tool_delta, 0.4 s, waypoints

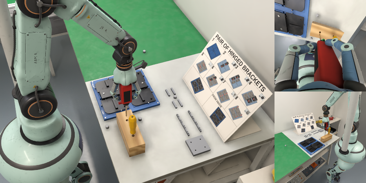R -51 904 799, 0 100 -7, 9 -7 -99, 33, tips 0 -18 143, 26 9 145, -27 10 145. Base. Camera 1927, 0 74 67, 100 1 0

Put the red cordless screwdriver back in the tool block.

R501501504499500500485t501515491i467488482m535489481 B500500500
